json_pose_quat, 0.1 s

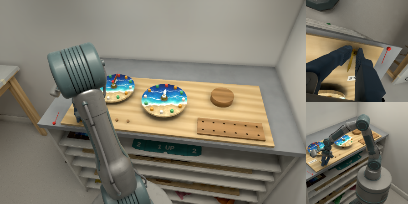R 369 347 28, -1 31 -95, -2 95 31, 15. Base. Camera -201 -171 789, 68 19 -71, 21 -98 -5
{"arm": {"position": [0.369, 0.347, 0.028], "rotation": [0.002, 0.008, -0.988, -0.156], "gripper": 0.015}, "base": [0.000, 0.000, 0.000]}

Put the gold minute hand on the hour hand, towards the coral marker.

{"arm": {"position": [0.369, 0.345, 0.042], "gripper": 0.014}}
